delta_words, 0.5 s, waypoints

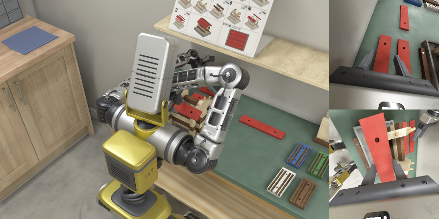R 14 1021 1172, 31 86 40, 53 -50 68, 45. L 218 1152 1443, 63 60 -49, -62 0 -79, 57. Base. Camera 1198, -3 66 75, 100 4 0

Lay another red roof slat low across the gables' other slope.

R right 4 down 13 away 6 ccw 1 close 10 L down 24 near 1 B500500500
